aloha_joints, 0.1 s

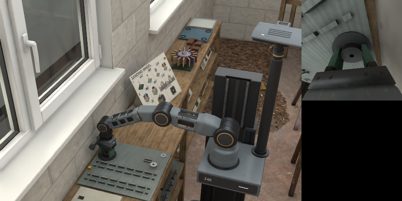R joints 87 75 43 0 62 105, 89 -627 28, 0 -1 -100, -22 -98 1, 50. Torso joints 489. Base. Camera 1638 169 1437, -80 -28 -53, -33 94 0
[1.524, 1.308, 0.746, -0.002, 1.080, 1.838, 0.53, 0.489, 0.000, 0.000, 0.000]

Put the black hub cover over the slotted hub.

[1.525, 1.296, 0.756, -0.002, 1.082, 1.837, 0.42, 0.489, 0.000, 0.000, 0.000]
